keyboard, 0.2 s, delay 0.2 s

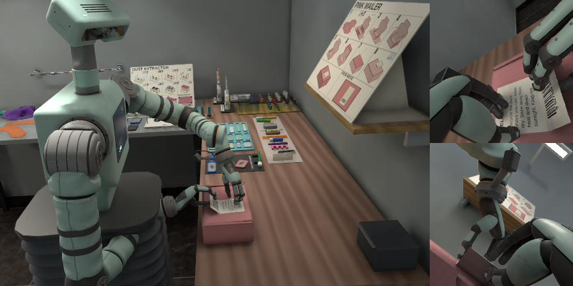R -44 592 929, 87 45 20, 46 -89 0, 15, tips 13 25 104, 17 52 105, 3 53 105. L 22 605 955, -2 100 3, -56 -3 83, 26, tips 12 -23 105, 17 -65 107, 3 -58 106. Base. Camera 688, -2 40 92, 100 6 0

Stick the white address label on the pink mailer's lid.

R> x1 L> a1 f6 x6 index 0 2 -1
